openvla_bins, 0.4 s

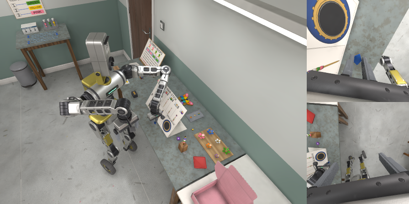R -136 162 985, 0 68 73, -73 50 -46, 110. L 10 166 1518, 0 69 72, -84 39 -38, 21. Base. Camera 1296, 0 -68 -73

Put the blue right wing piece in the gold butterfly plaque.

128 128 128 128 128 128 255 139 62 76 126 153 158 36 128 128 128
